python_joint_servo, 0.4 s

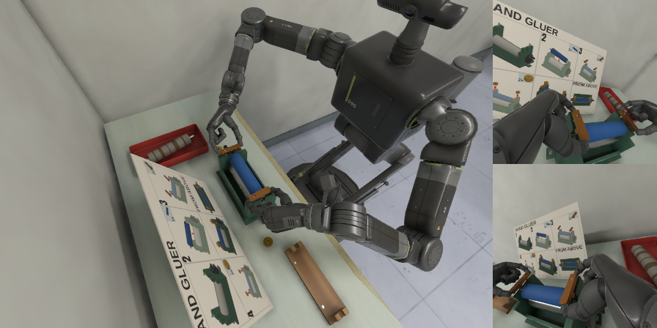R joints 106 57 -106 109 -103 14 -96, 559 -97 131, 2 85 -53, 100 -1 2, 41, tips 16 8 125, 16 82 125, 6 45 63, -10 43 56, -22 42 51. L joints 47 35 -21 108 67 -63 59, 559 102 132, 0 -86 -51, -100 -1 2, 41, tips 15 -8 124, 14 -82 125, 6 -45 62, -10 -43 56, -22 -41 51. Torso joints 186. Base. Camera 740 320 681, -30 -49 -82, -87 48 2
right.servo_j([1.856, 0.998, -1.850, 1.903, -1.806, 0.245, -1.682])
right.gripper.move(0.041)
right.move_thumb(0.016, 0.008, 0.125)
right.move_index(0.016, 0.082, 0.125)
right.move_middle(0.006, 0.045, 0.063)
right.move_ring(-0.010, 0.043, 0.056)
right.move_little(-0.022, 0.042, 0.051)
left.servo_j([0.820, 0.609, -0.365, 1.887, 1.171, -1.095, 1.023])
left.gripper.move(0.041)
left.move_thumb(0.015, -0.008, 0.124)
left.move_index(0.014, -0.082, 0.125)
left.move_middle(0.006, -0.045, 0.062)
left.move_ring(-0.010, -0.043, 0.056)
left.move_little(-0.022, -0.041, 0.051)
torso.move(0.186)
base.move(0.000, 0.000, 0.000)

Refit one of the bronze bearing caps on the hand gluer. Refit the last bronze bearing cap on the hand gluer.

right.servo_j([1.825, 0.999, -1.842, 1.902, -1.852, 0.235, -1.657])
right.gripper.move(0.026)
right.move_thumb(0.018, 0.037, 0.121)
right.move_index(0.018, 0.052, 0.119)
right.move_ring(-0.010, 0.043, 0.055)
left.servo_j([0.797, 0.610, -0.365, 1.886, 1.169, -1.078, 1.009])
left.gripper.move(0.026)
left.move_thumb(0.017, -0.039, 0.119)
left.move_index(0.018, -0.052, 0.119)
left.move_little(-0.021, -0.041, 0.051)
